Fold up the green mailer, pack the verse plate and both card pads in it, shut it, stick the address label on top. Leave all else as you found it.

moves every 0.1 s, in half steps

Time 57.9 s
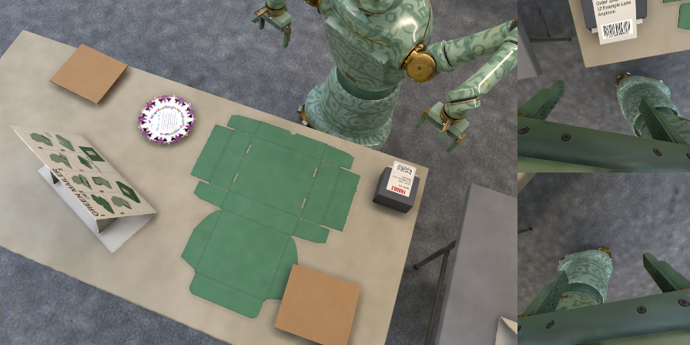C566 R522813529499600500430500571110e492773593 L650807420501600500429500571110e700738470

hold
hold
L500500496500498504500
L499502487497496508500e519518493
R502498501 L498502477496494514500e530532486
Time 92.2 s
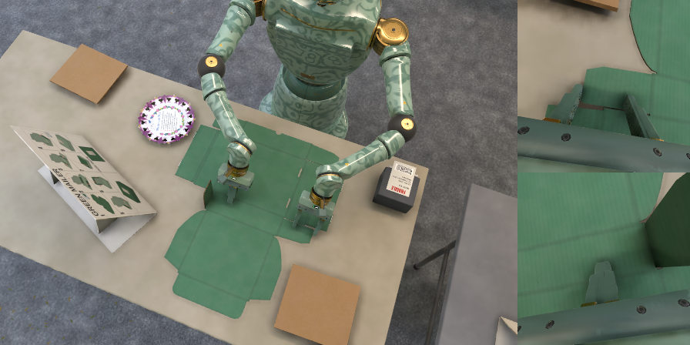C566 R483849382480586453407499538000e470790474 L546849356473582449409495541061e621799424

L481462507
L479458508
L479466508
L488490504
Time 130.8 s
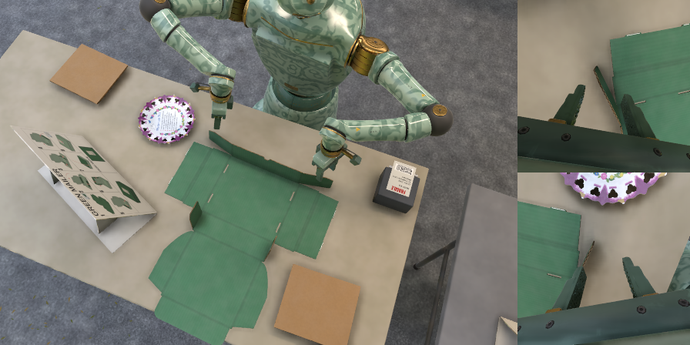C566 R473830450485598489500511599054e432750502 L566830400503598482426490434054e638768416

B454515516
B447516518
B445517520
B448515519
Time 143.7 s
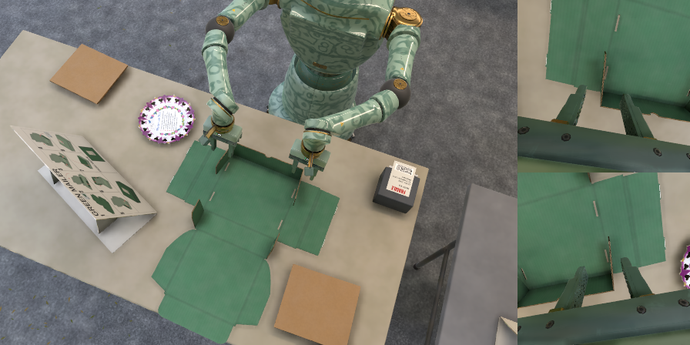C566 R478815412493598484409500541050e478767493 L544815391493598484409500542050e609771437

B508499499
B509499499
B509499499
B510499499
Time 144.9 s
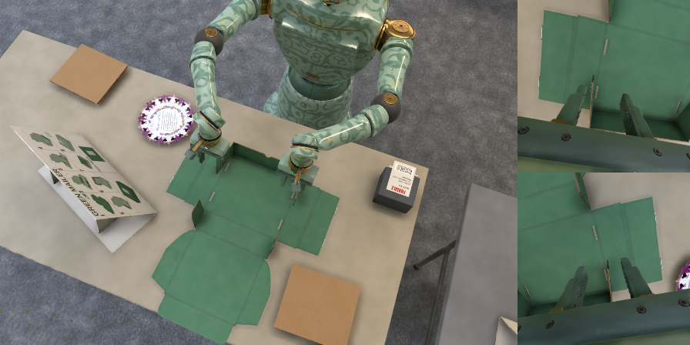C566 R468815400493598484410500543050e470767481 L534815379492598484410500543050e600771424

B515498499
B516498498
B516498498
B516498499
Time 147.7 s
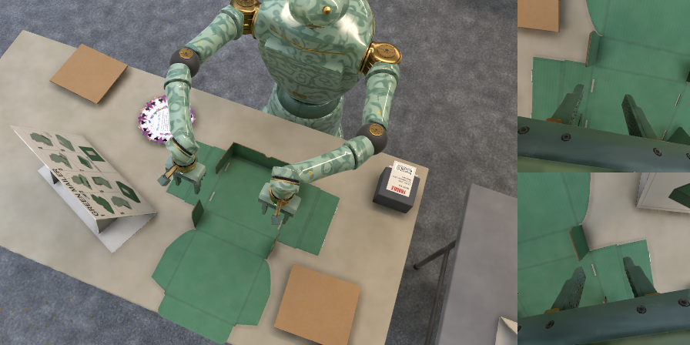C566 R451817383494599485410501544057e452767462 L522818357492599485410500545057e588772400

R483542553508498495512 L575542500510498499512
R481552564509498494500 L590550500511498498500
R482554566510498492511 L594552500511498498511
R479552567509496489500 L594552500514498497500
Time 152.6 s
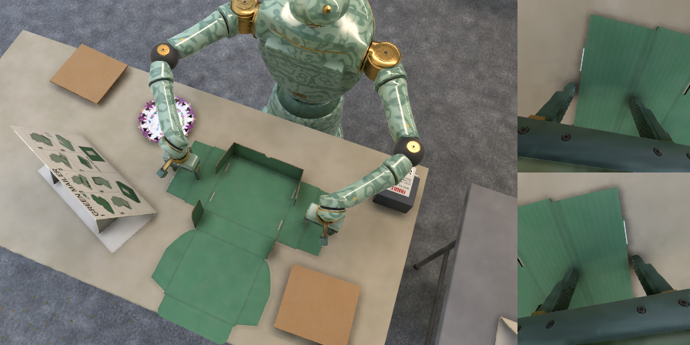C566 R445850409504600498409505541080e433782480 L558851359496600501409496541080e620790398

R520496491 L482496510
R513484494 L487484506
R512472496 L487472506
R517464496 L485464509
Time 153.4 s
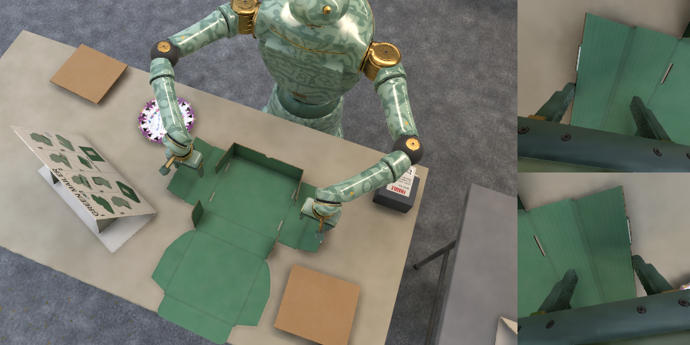C566 R449840407503600498409503541081e434777478 L554841360497600501409497541081e618784397

R552478478 L451480526
R558498475499500497473 L441500529502500504473
R542512482502500501500 L459512519500500500500
R515514495502500504460 L487514506498500496460
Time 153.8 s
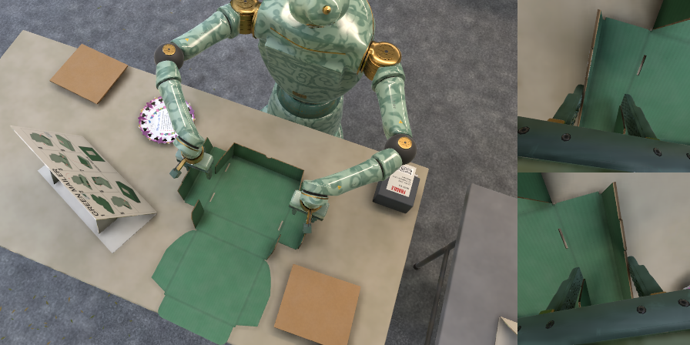C566 R458838403502600499409502541054e439775473 L545839364498600501409498541055e611783397

R494510506504500509466 L508508498495500492466
R484508511506500513460 L517508496496500488474
R485506509508500517500 L518508495494500484500
R501506503508500517500e521486478 L504510500491500480500
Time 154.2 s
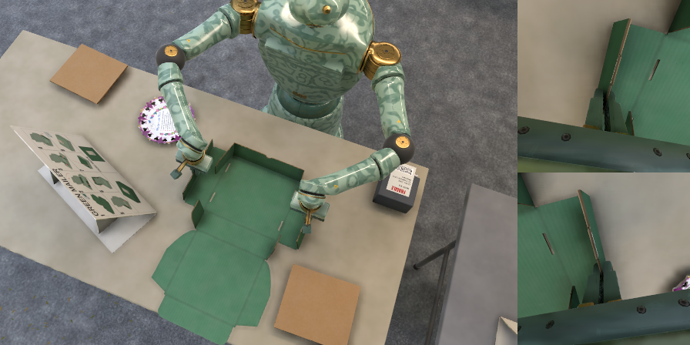C566 R454839405491599504409490541002e440774471 L549840363509599495409510541002e610782397

R509508496511498524500 L490514508490500475500e452484501
R512508496514498530500 L487516509488500471500
R512508496516500534500 L486516510487500468500
R512506496516500531500 L486514510489500469500
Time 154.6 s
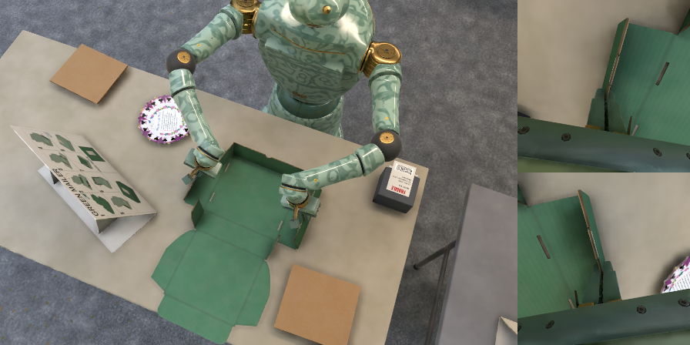C566 R456840404470594513414467539002e450771463 L547840363531594485414534539002e597778397

R512486496508498517500 L487494509
R512462496502498501500 L487470509502500501500
R521440492497500493500 L480444513505500510500
R535436486495500490500 L467436519507500511500
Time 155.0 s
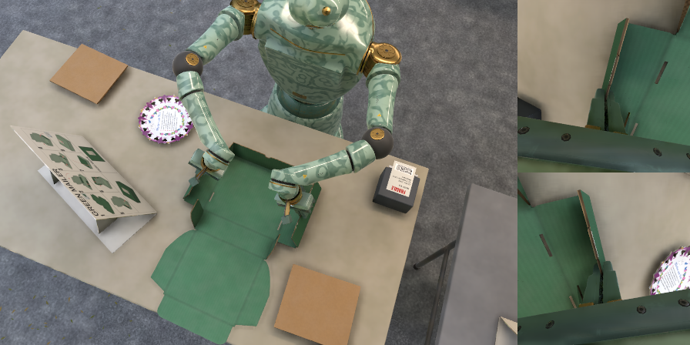C566 R457834403462591517417459538002e455767460 L546835364537591483417541537002e592774398

R551442480494500487500 L451440526507500511500
R560454476494500484500 L440452531508500514500
R561472475494500484500 L438472531509500515500
R552488478494500487500 L448490526508500517500
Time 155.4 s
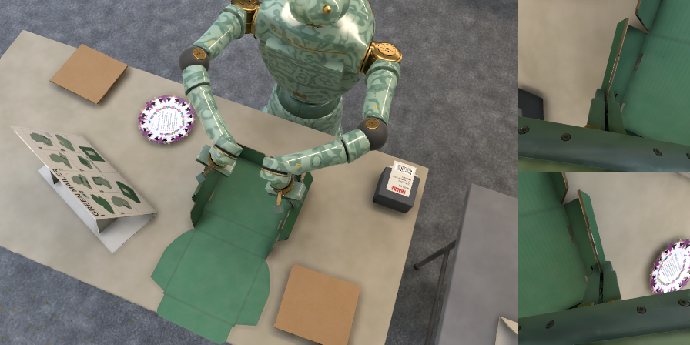C566 R466823400467593515415464539002e461762458 L538824368534593484415538538002e586767401

R509510496 L489512507
R467526515 L529530488
R449540525496500491500 L549546479505500510500
R453546522494500487530 L545548481508500514530
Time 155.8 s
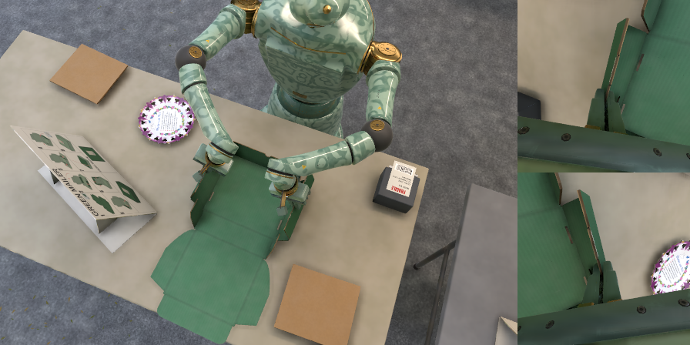C566 R463825401470595513414468539002e456763461 L541826367530594486414533539002e592769399

R470534514492500479500 L529534488512500522500
R482512510488500474540 L518510490512498526540
R490496508487500473532 L514496497511498528532
R490498508488500474500 L511498498512500526500
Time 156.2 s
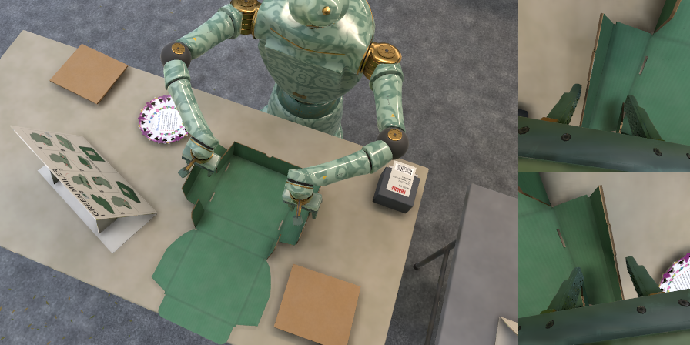C566 R458829403486599505410485541064e444767468 L545830365514599493410515540064e604774397

R493502503494500484500 L507500497508500517500
R497500501
L502498501
hold
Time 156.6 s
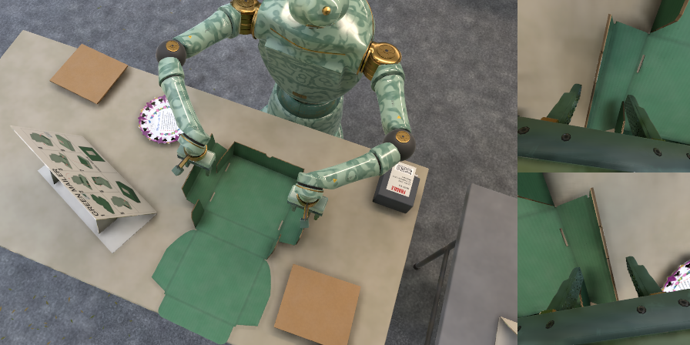C566 R457829403493600502409493541064e441768471 L546830364506600497409507541064e608775397

hold
hold
R502500501
R502502501
R501502503501500498500
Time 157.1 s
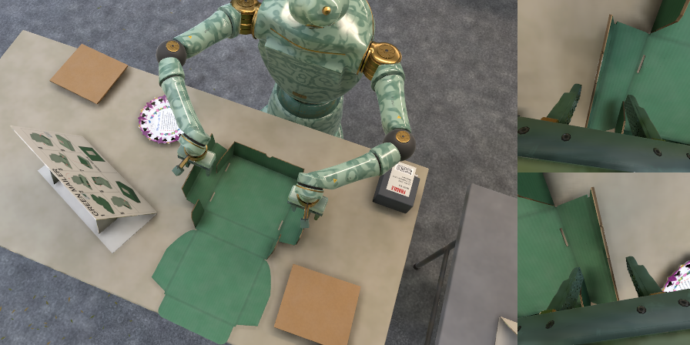C566 R457830403493600503409493541064e442768471 L546830364506600497409507541064e608775397

hold
hold
hold
R503484499 L499488502
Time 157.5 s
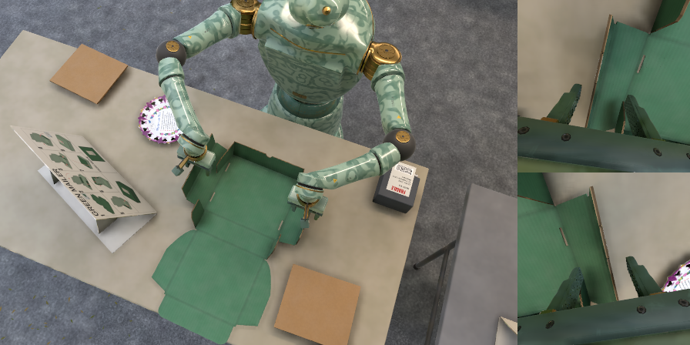C566 R457830404494600503409493541064e441769471 L546830364506600497409507541064e608775397

R503464499 L497472501
R503434499498500499500 L497446501
R508418495496500495500 L497428498
R532442480492500497500 L490428486492500509500
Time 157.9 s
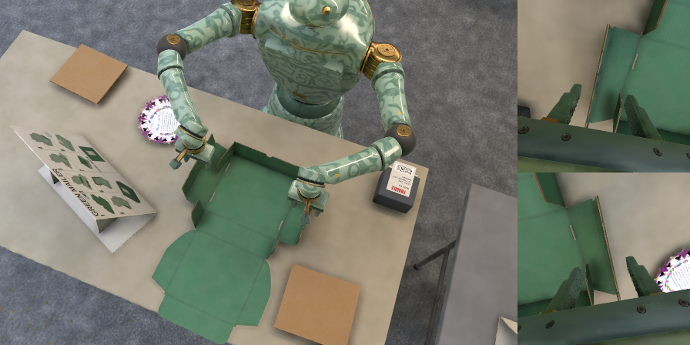C566 R459816402496600501409496541064e443763472 L545818363506600496409507541064e607770398

R561486463487500501503 L482442472482502517484
R579526450480500506500 L468470454473502521500
R580550449470500510506 L452494446463500521479
R577562449464500513500 L442510446458500521500
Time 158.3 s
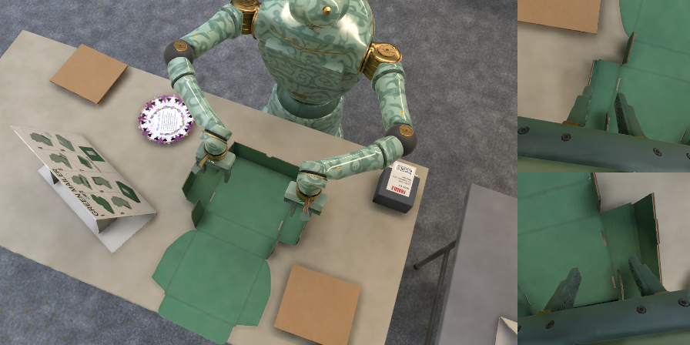C566 R474822392490598485409498542070e448764466 L537813354491596475409502541034e608769398

R578564452462498511500e523524474 L439514450458500521500
R573560459471498508500 L445516456461500520500
R562554469481498504500 L452516463467500519500
R544538478489498502500 L467512474475500513500
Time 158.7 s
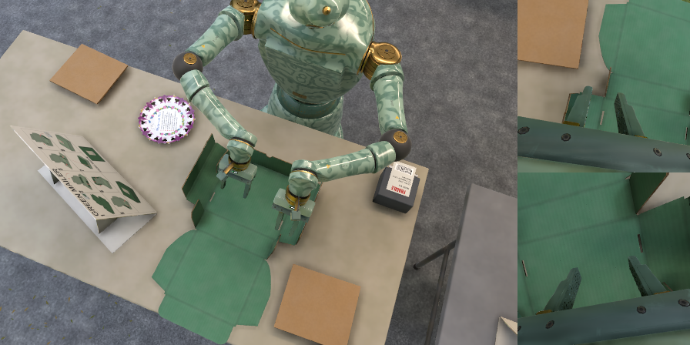C566 R488834384485593467409500541070e454769460 L526817345479585452409501541034e605776397

R528524489 L480508487483502508497
R514510497497500501500 L490502496
hold
L499500502
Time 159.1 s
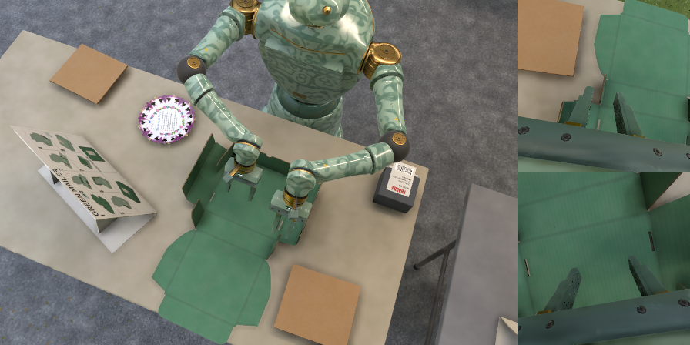C566 R490836383484593466409500541070e457771458 L524817343477582448409501542031e605778397

R499500502
hold
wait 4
R499496502
hold
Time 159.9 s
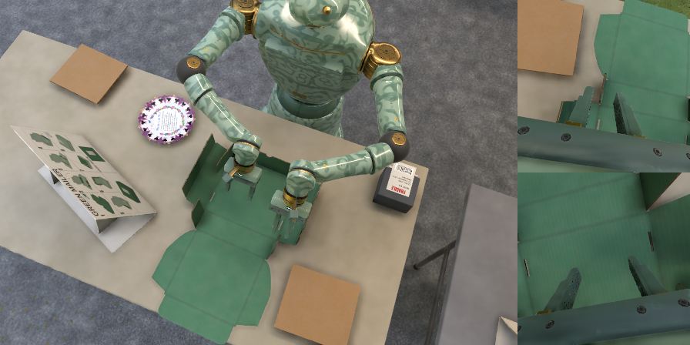C566 R490836383485593466409500541070e457771458 L524818344477582448409501542031e605778397

hold
hold
R498526499 L494518487
R498550496 L488536474499498502497
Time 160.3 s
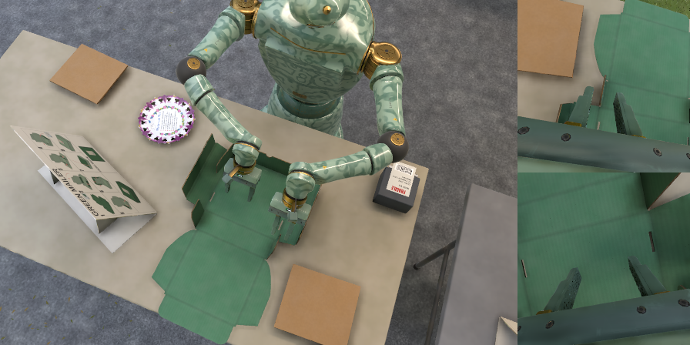C566 R490838383484593466409500541070e457772458 L524819343477582448409500541031e604779397

R498558496 L487544473
R498544499 L489538476499500502495
R499530502 L490530482
R499520502 L490528482500500500495
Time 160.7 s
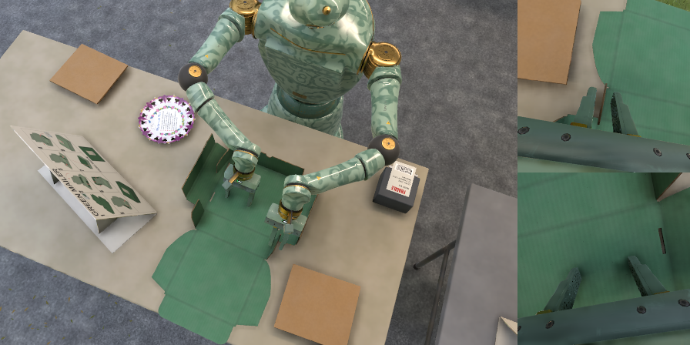C566 R489848382484593466409500541070e457778457 L521827337476582448409500541023e600784397

R500518500 L492526483
R500518500 L492524486
L496516491
hold
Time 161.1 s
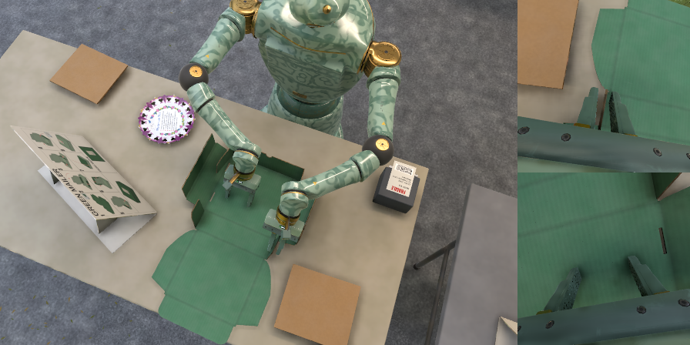C566 R489849382484592466409499541070e458779457 L520832334476582448409500541018e596786398

L499502497
L499500497500500500494
hold
L500500500500500500496
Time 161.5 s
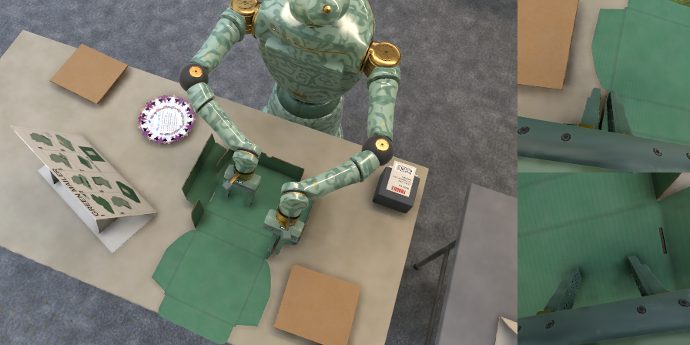C566 R489849382484592466409499541070e458779457 L520832334476582448409500541012e596787398

hold
R500518500 L501500498500500500497
hold
L508500495
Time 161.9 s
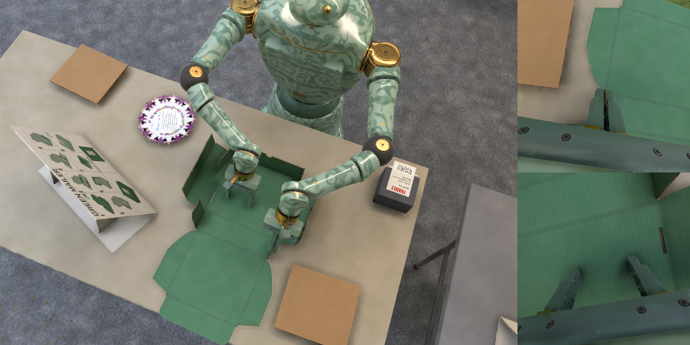C566 R490849382484592465409499541070e458779457 L519832335474582448409498542003e596787398

L513496513
L517492532499498494497
L517492551
L515492566503504495500
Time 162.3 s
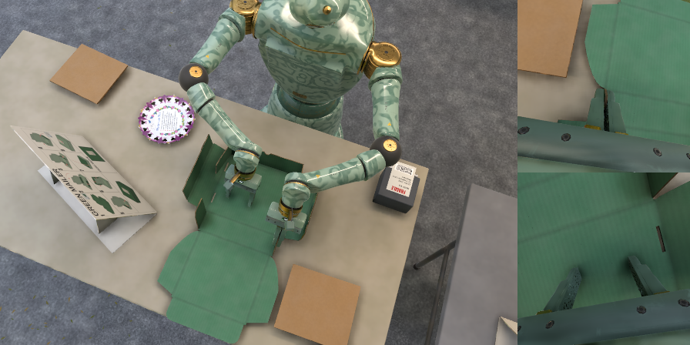C566 R490849382484593466409499540070e458779457 L522831341477580444407500538003e602786397

R495518497499502497500 L513500577508506495504
L511514580
L513528577515510495500
L515542573
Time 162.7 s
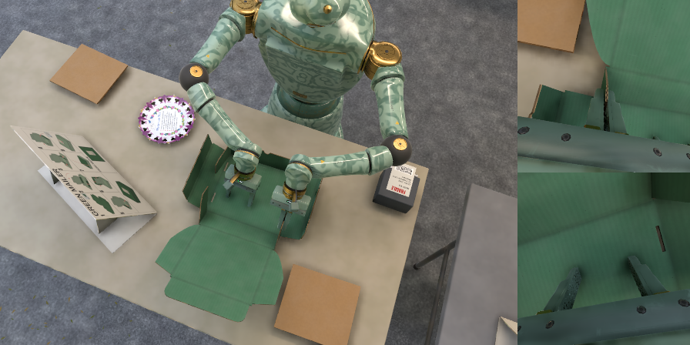C566 R490849382484593466409499541070e458779457 L527831354479581445407501537003e609785397

L514554568
L514560561513508499500e525516502
L510562549514508497500
L506560535
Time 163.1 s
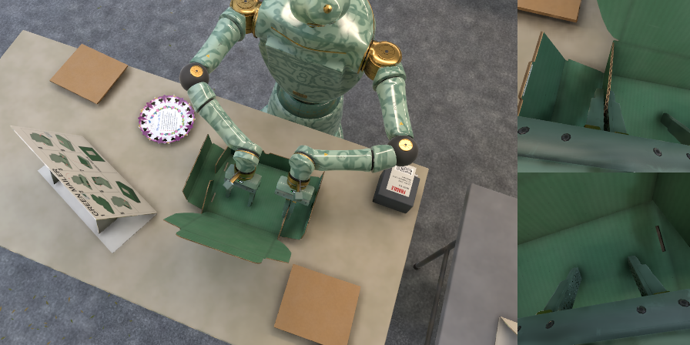C566 R490849382484593466409499542070e458779457 L531838364479582447408501538002e614787397

L501552524513508499500
L500548519
L498544515
L497544512
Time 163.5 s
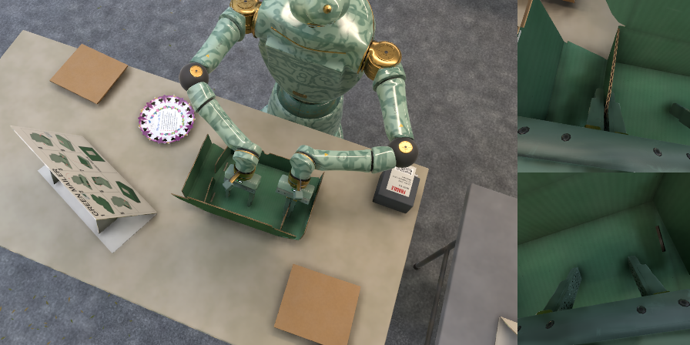C566 R489849382484593466409499542070e458779457 L532844368479582448408501539003e615790397

L499544509
L495538504508506498504
L494532501510504499504
L494524501
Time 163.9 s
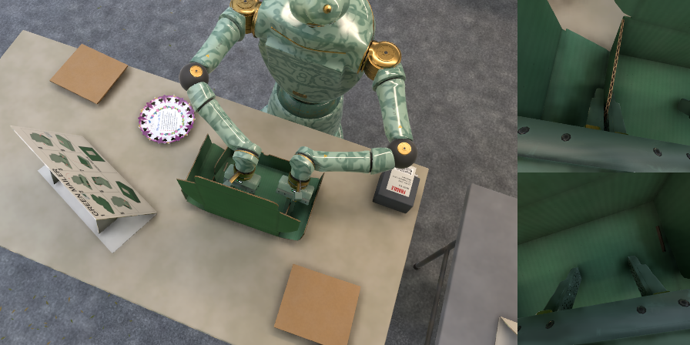C566 R489849382483592466409499542070e458779457 L532848369479583449408501540003e615792398

hold
hold
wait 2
R501508498
R501494498
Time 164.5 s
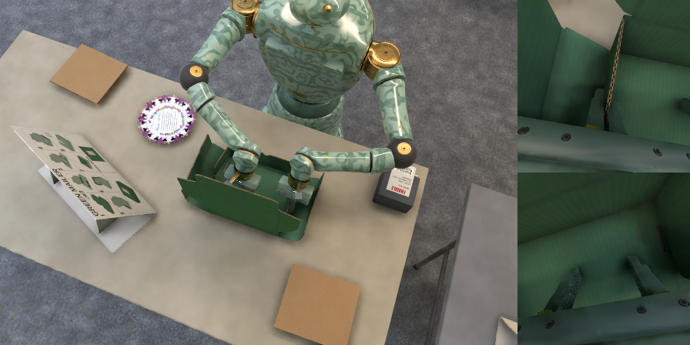C566 R489849382483593466409499542070e458779457 L532848369479584449408501540002e615792398

R501466498
R499434497
R498410499
R498400499500500500500e501438510
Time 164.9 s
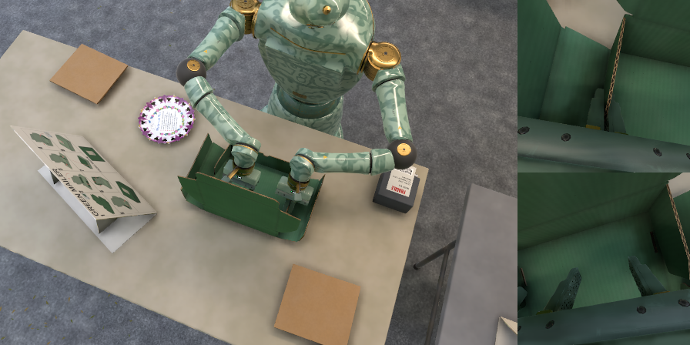C566 R489840382485593466409500542070e456773458 L531848368478584450409500540002e615792398

R501392498
R494396501500500500497
R465420518494496494500
R432446533487492487487
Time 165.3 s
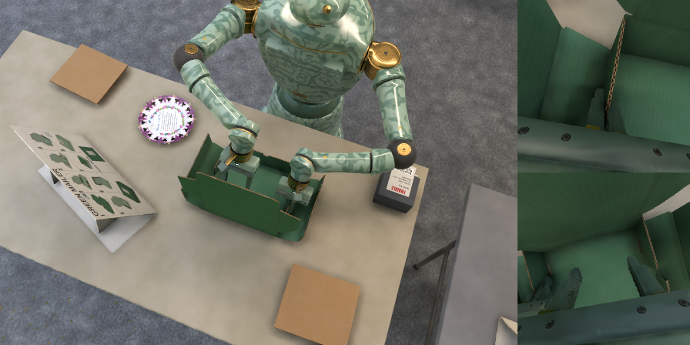C566 R487816384486592464409503540067e454761463 L531848368478584450409500541002e615792398

R409470542484490485500
R406484544484488485487
R407498543485488483500
R405506542485490483486
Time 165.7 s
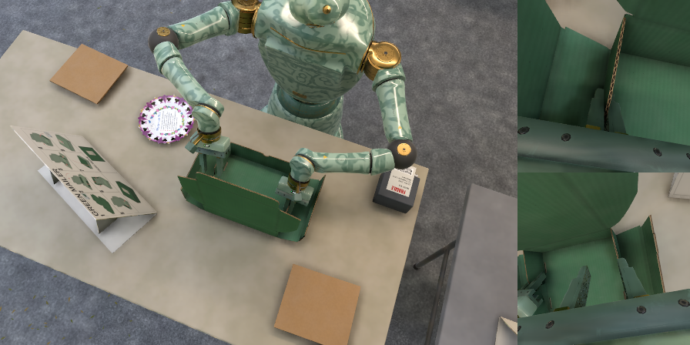C566 R468811393500588452407518531041e433766482 L531848368478584450409500540002e615792398

R405516542484490485500
R408524541485490486493
R412536539484490485500
R419548534484490485500
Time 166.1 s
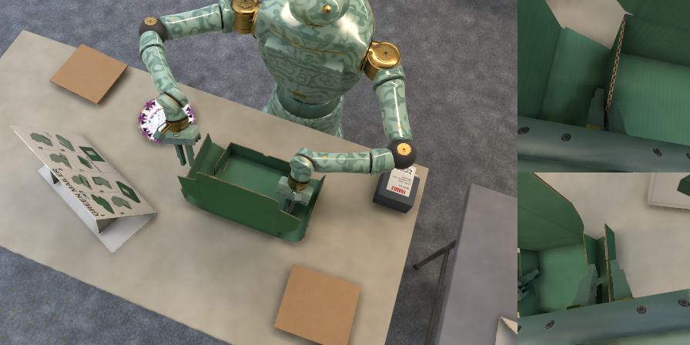C566 R451815401512582444407530523020e422777502 L531848368478584450409500540002e615792398

R449558525485490486500e484540559
R478562512489492488500
R503548502491494492500
R514528497494496494500
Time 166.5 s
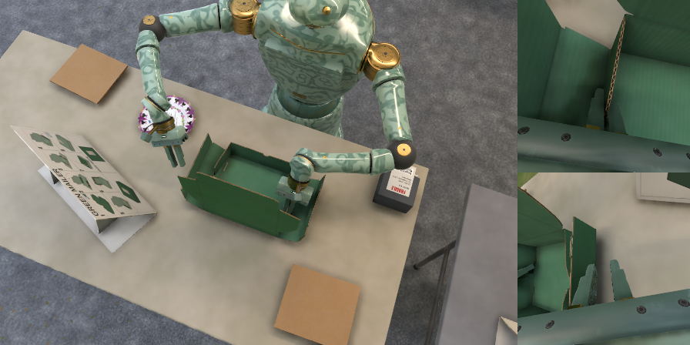C566 R442828405525574437410541512020e420785511 L531848368478584450409500540002e615792398

R514512497
hold
hold
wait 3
R499502497
